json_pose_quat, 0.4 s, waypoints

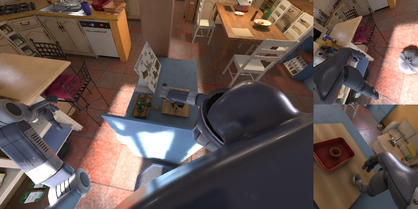R 394 -454 936, 1 0 -100, -34 -94 0, 39, tips 15 19 124, 24 74 125, 6 74 125, -10 40 66, -21 39 59. L 545 189 1209, 0 0 -100, -100 0 0, 96, tips 15 12 123, 21 -106 124, 4 -106 125, -13 -107 122, -28 -104 102. Base. Head -36 56. Camera 92 -43 1663, 46 -33 -83, -58 -81 0
{"right": {"position": [0.394, -0.454, 0.936], "rotation": [0.001, 0.985, -0.170, 0.004], "gripper": 0.039, "thumb": [0.015, 0.019, 0.124], "index": [0.024, 0.074, 0.125], "middle": [0.006, 0.074, 0.125], "ring": [-0.010, 0.040, 0.066], "little": [-0.021, 0.039, 0.059]}, "left": {"position": [0.545, 0.189, 1.209], "rotation": [0.001, 0.707, -0.707, -0.001], "gripper": 0.096, "thumb": [0.015, 0.012, 0.123], "index": [0.021, -0.106, 0.124], "middle": [0.004, -0.106, 0.125], "ring": [-0.013, -0.107, 0.122], "little": [-0.028, -0.104, 0.102]}, "base": [0.000, 0.000, 0.000], "head": [-0.620, 0.971]}

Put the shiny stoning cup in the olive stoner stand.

{"right": {"position": [0.394, -0.455, 0.912], "rotation": [0.000, 0.985, -0.170, 0.003], "gripper": 0.045, "thumb": [0.014, 0.016, 0.124], "index": [0.024, 0.077, 0.125], "middle": [0.006, 0.077, 0.125], "ring": [-0.010, 0.040, 0.065]}, "left": {"rotation": [0.001, 0.707, -0.707, 0.000]}, "head": [-0.618, 0.970]}
